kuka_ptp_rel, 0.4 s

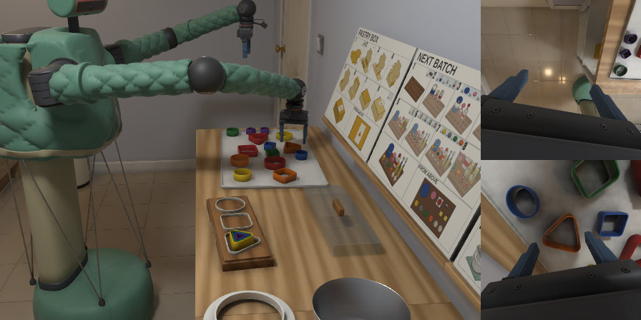R joints 98 8 -111 72 -76 74 -24, 884 129 53, 0 0 -100, -100 9 0, 81. L joints 99 82 -78 106 -83 110 -154, 630 608 315, 0 0 -100, 0 -100 0, 110. Torso joints 603. Base. Camera 930 -1704 704, -13 92 -38, 99 14 0

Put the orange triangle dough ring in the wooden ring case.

R: PTP_REL {A1 -0.93, A2 0.01, A3 -0.29, A4 -0.24, A5 -0.60, A6 -0.60, A7 -1.11}
L: PTP_REL {A1 -0.01, A2 -0.05, A3 -0.01, A4 -0.04, A5 -0.01, A6 0.01, A7 0.01}
